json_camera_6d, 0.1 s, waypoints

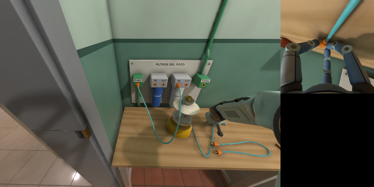R 478 181 630, 42 40 82, -76 -33 55, 17, tips 0 -31 145, 8 0 145, -9 5 147. Base. Camera 523, 0 -82 -57
{"arm": {"position": [0.478, 0.181, 0.630], "rotation": [-0.494, 0.853, -0.168, -0.764, -0.334, 0.552], "gripper": 0.017, "thumb": [0.000, -0.031, 0.145], "index": [0.008, 0.000, 0.145], "middle": [-0.009, 0.005, 0.147]}, "base": [0.000, 0.000, 0.000]}

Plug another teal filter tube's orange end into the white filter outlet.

{"arm": {"position": [0.479, 0.182, 0.630], "rotation": [-0.486, 0.856, -0.173, -0.771, -0.328, 0.545], "gripper": 0.014, "thumb": [0.000, -0.025, 0.141], "index": [0.010, -0.003, 0.145], "middle": [-0.008, 0.004, 0.147]}, "base": [0.000, 0.000, 0.000]}
